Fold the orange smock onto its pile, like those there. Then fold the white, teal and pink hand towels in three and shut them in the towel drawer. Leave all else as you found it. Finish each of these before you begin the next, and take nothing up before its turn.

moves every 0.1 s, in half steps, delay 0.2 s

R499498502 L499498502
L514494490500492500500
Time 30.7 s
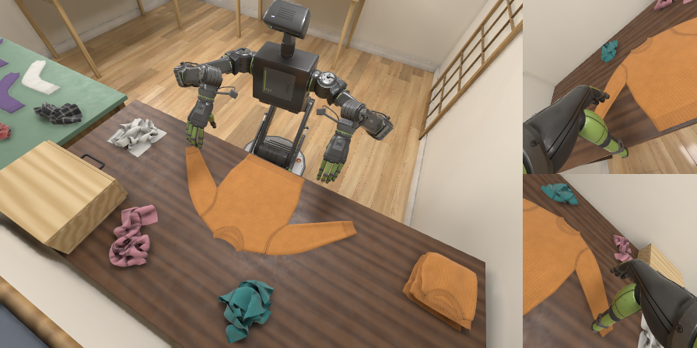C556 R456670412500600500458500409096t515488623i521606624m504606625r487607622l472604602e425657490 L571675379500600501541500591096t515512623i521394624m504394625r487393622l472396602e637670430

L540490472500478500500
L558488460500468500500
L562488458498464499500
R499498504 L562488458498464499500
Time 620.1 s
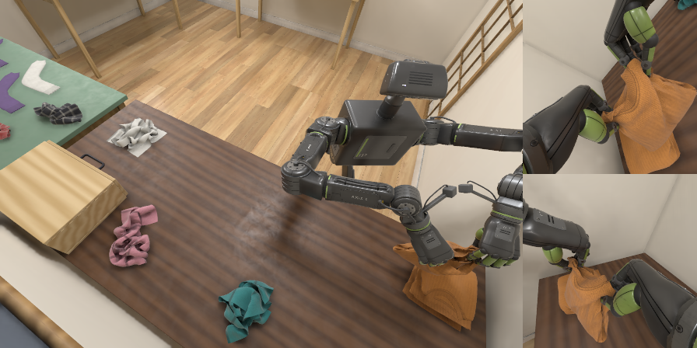C556 R637661296551586502525488404000t517532623i521548625m504545624r488547622l472549609e538646348 L664662291512596477553514584000t516469623i521453624m504455624r487453622l472451609e732625370

R551498507498516499500 L550498492500516500500
R531498505498510499500 L531498495
R509496504500504500500
R496496502 L495496504
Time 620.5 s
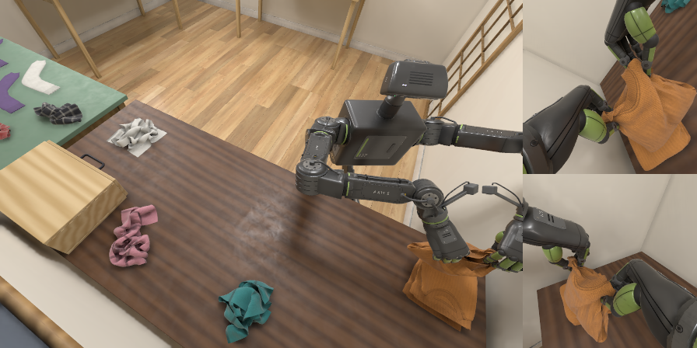C556 R648662297551586497514487402000t517533623i521548625m504545624r488547622l472549609e547641346 L674663289509597476561514578000t516469623i521453625m504455624r487453622l472451609e738631373

hold
hold
hold
hold
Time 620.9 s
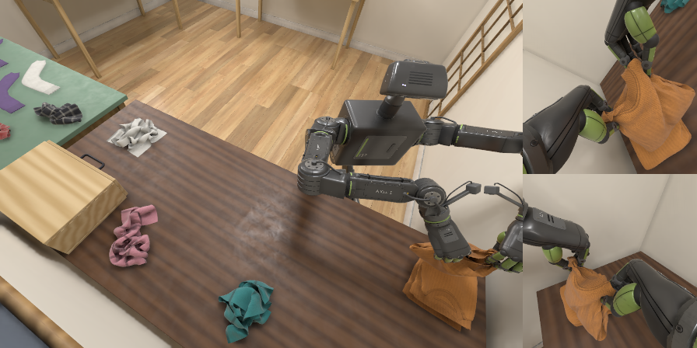C556 R647662297551586496514488402000t517533623i521548625m504545624r488547622l472549609e547641346 L674662290509597476562514578000t516469623i521453625m504455624r487453622l472451609e738631373

R498498503
hold
hold
R509498504500504500500 L508496499500504500500
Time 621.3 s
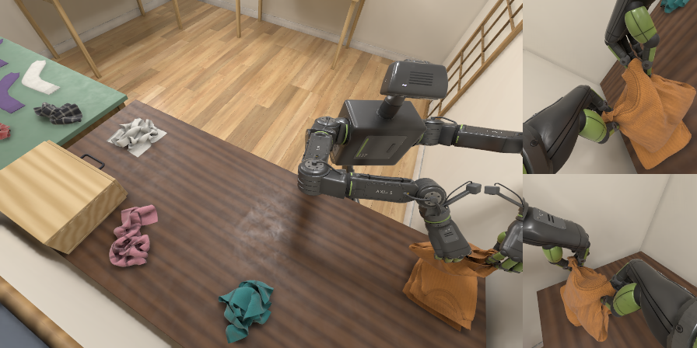C556 R647662297551586497514488402000t517533623i521548625m504545624r488547622l472549609e547641346 L674662290509597476561514578000t516469623i521453625m504455624r487453622l472451609e738631373

R524498505500508500500 L525496496500510500500
R535498506500510500500 L536498494500512500500
R538498505500512500500 L538498495500512500500
R537498507500512500500 L533498494500512500500
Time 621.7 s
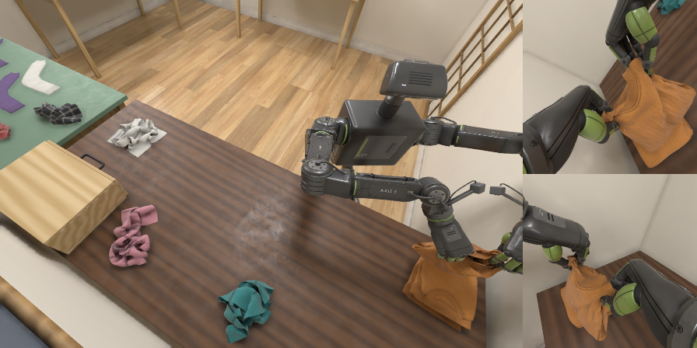C556 R652662298551586494509488401000t517533623i521548625m504545624r488547622l472549609e552640344 L679662288508597475566514574000t516469623i521453625m504455624r487453622l472451609e740633373

R535496506500510500500 L533496494500510500500
R534496507500510500500 L533498494498510499500e510510507
R534498507498512499500e543482499 L533496494498512499500
R534498507498512499500 L533496494500512500500
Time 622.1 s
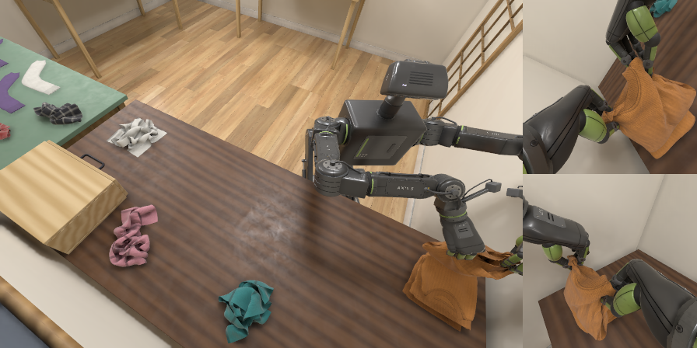C556 R660662298550586490501488401000t516533623i521548625m504545624r488547622l472549609e561637343 L686663287506596474572514568000t517469623i522453625m504455624r487453622l472451609e743637375

R534496504500512500500 L533496494500512500500
R524500505500508500500 L522498496
R509498504t504539480 L507496500
hold
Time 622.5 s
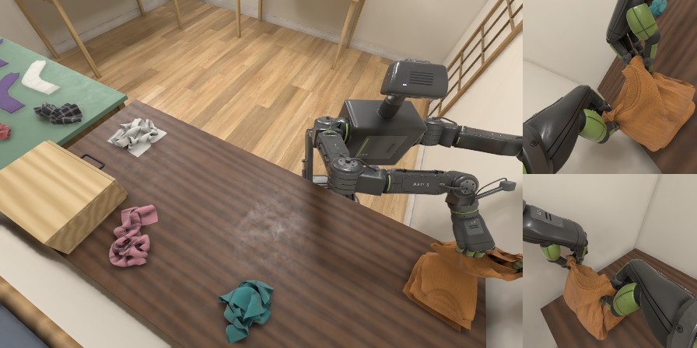C556 R667662299549586487494488401000t516533623i521548625m504545624r488547622l472549609e568635343 L693662285504596474577514563000t517469623i522453625m504455624r487453622l472451609e744639375

hold
hold
L499498502500502500500
hold
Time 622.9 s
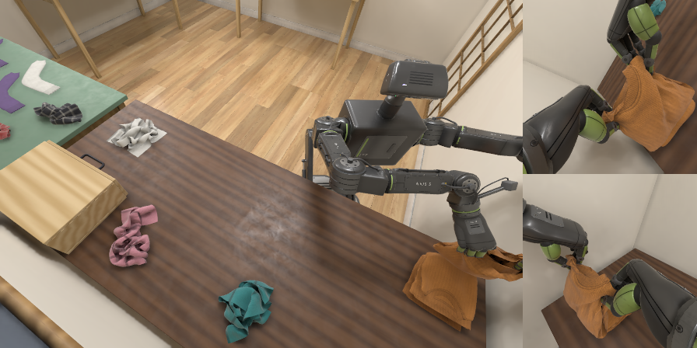C556 R667662299549586486493488401000t516533623i521548625m504545624r488547622l472549609e569635343 L693662285504596474577514563000t517469623i522453625m504455624r487453622l472451609e745639375

hold
hold
hold
hold
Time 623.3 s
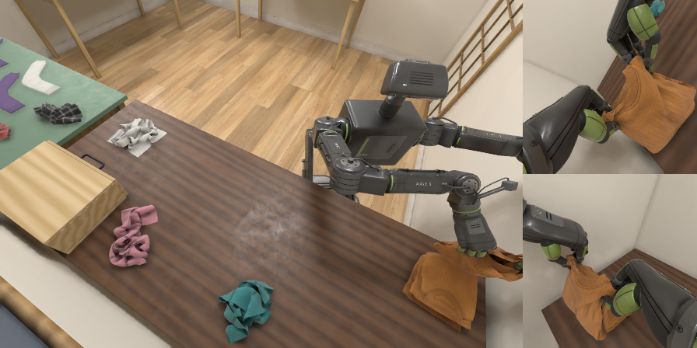C556 R668662299549586486493488401000t516533623i521548625m504545624r488547622l472549609e569635343 L693662285504596474577514562000t517469623i522453625m504455624r487453622l472451609e745639375

hold
hold
hold
hold
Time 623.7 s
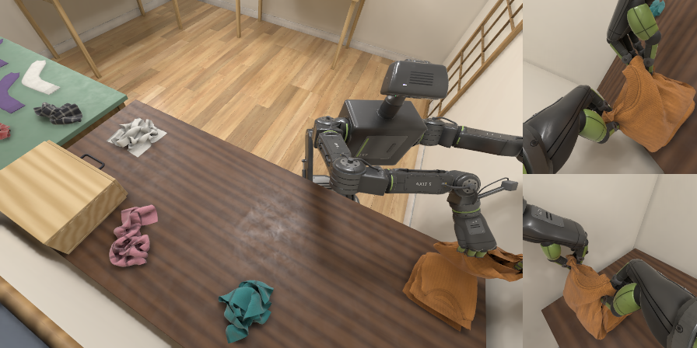C556 R668662299549586486493488401000t516533623i521548625m504545624r488547622l472549609e569635343 L693662285504596474577514562000t517469623i522453625m504455624r487453622l472451609e745639375

hold
hold
hold
hold
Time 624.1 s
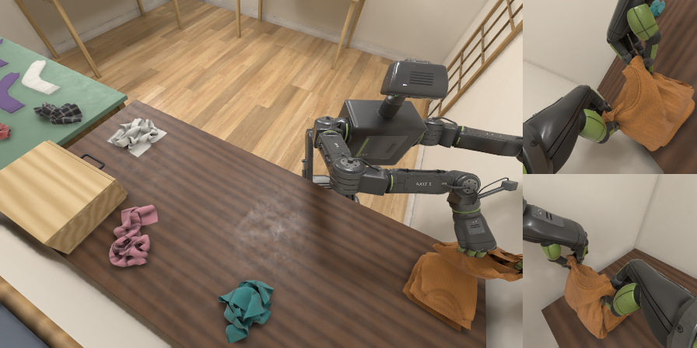C556 R668662299549586486493488401000t516533623i521548625m504545624r488547622l472549609e569635343 L693662285504596474577514562000t517469623i522453625m504455624r487453622l472451609e745639375

hold
hold
hold
hold
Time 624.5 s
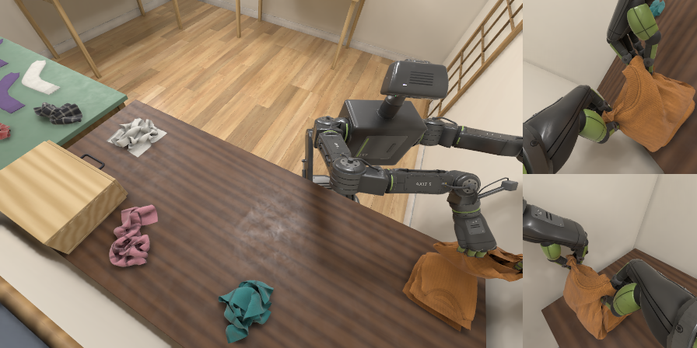C556 R668662299549586486493488401000t516533623i521548625m504545624r488547622l472549609e569635343 L693662285504596474577514562000t517469623i522453625m504455624r487453622l472451609e745639375

hold
hold
R499508504 L498508506
R501518508 L500518510
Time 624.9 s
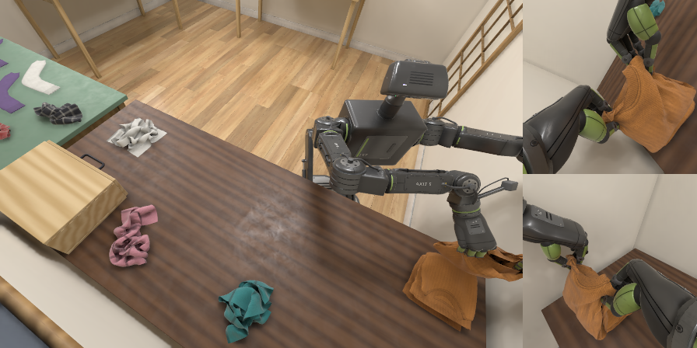C556 R668662299549586486493488401000t516533623i521548625m504545624r488547622l472549609e569635343 L693662285504596474577514562000t517469623i522453625m504455624r487453622l472451609e745639375

R503524510 L503524510
R503522510 L503522510
R501522508 L501522508
R497520505502500501500 L499520504501500498500
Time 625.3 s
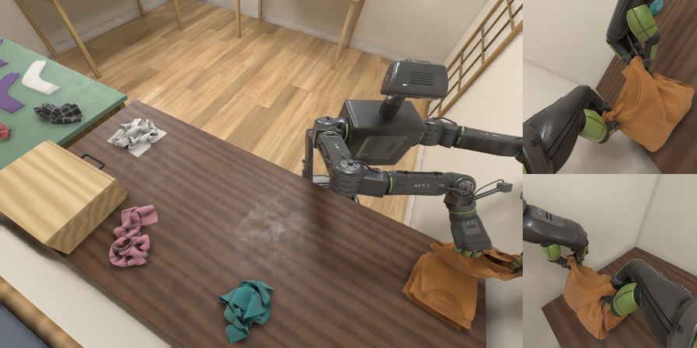C556 R668666300549586486493488401000t516533623i521548625m504545624r488547622l472549609e570636342 L694667287504596474577514562000t517469623i522453625m504455624r487453622l472451609e746641376

R493520495503500500500 L493520495
R489520487503498500500 L489520487502500497500
R487518481504498501500 L486518482503498495500
R485516480504498501500e491508499 L485516480
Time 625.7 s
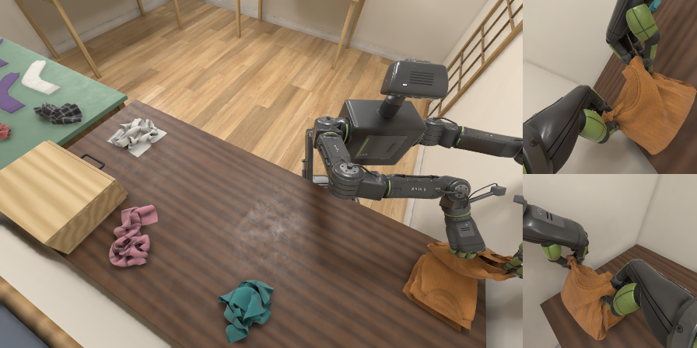C556 R668671300549586487493489401000t516533623i521548625m504545624r488547622l472549609e570639341 L694672286504597475577513562000t517469623i522453625m504455624r487453622l472451609e747643377

R487516481503498500500 L487516481502500497500
R487516483502498501500 L487516483504500498500e482496480
R487516483503498502500 L487516483504500501500
R487516483503498502500 L486516482504500501500
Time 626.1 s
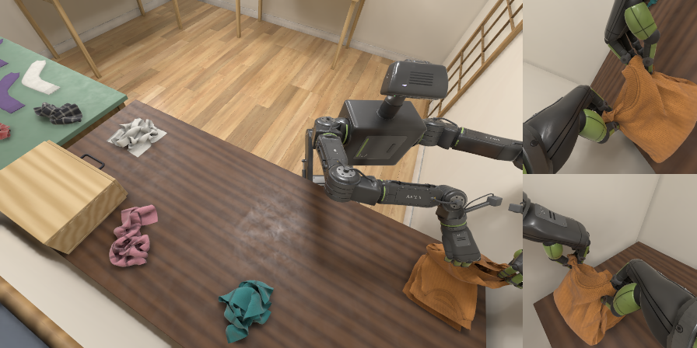C556 R666676295549587490495492400000t516533623i521548625m504545624r488547622l472549609e568641341 L691676282507597477577509563000t517469623i522453625m504455624r487453622l472451609e744643372

R488516482502500504500 L488516482506498499500
R488516482502500504500 L487516483
R489516485503498502500 L487516483503500500500
R489518485503498502500 L488516482506500499500
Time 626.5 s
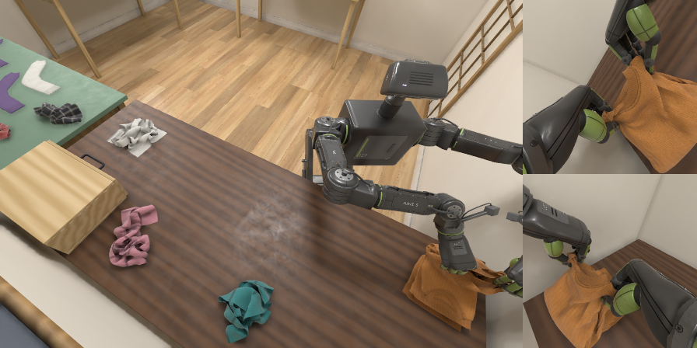C556 R663680291546588493496494400000t516533623i521548625m504545624r488547622l472549609e567644340 L689681277507598481577507564000t517469623i522453625m504456624r487453622l472451609e739643367

R487520483505498503500 L487518483506500499500
R488522482505498503500 L487522483504498498500
R488522482503498502500 L488524482504498498500
R489524485503498502500 L488522482504500498500
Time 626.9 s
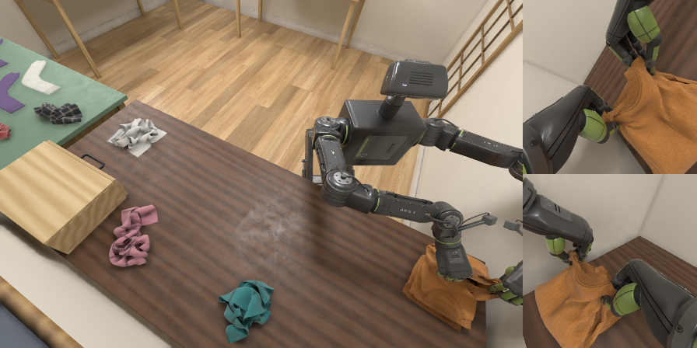C556 R661685287544590497498497400000t516533623i521548625m504545624r488547622l472549609e567647339 L686686273508599485576504565000t517469623i522453625m504456624r487453622l472451609e735645362

R487524483502498504500 L486524482506500499500
R489522485502498504500 L487522483504500498500
R494514491 L491514491
R497502498
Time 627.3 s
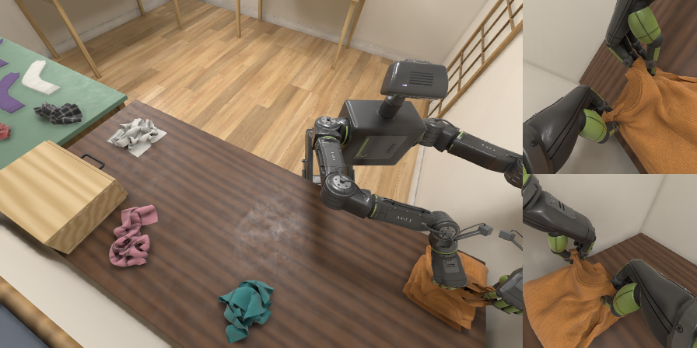C556 R658691283542591499500499400000t516533623i521548625m504545624r488547622l472549609e567651339 L684692269509599489576500565000t517469623i522453625m504456624r487453622l472451609e730647357

R498496503500500500500
R498496503 L500496503
hold
hold
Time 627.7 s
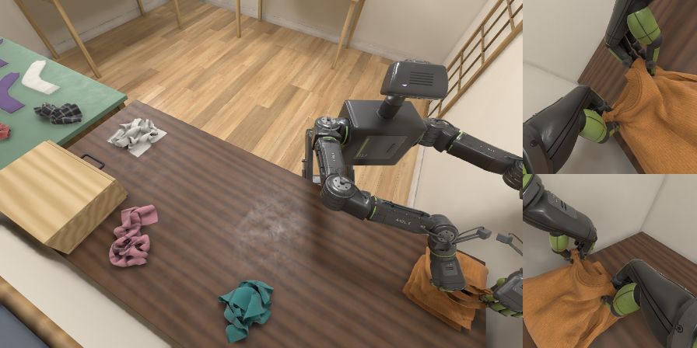C556 R658691282542591500500500400000t516533623i521548625m504545624r488547622l472549609e567651338 L684692269509599489576500565000t517469623i522453625m504456624r487453622l472451609e729648357

hold
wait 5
R495502497503500500500 L495502497503498500500
R491508491 L491506491504498498500
R489510487503498500500 L488510489504500498500
